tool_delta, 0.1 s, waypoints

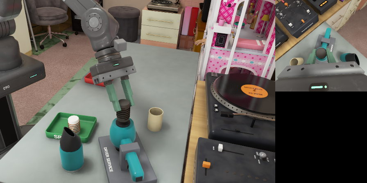R -17 380 549, 34 83 -45, -80 0 -60, 33. Camera 1356, 3 52 85, 100 -5 0

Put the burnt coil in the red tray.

R501500498501500500494
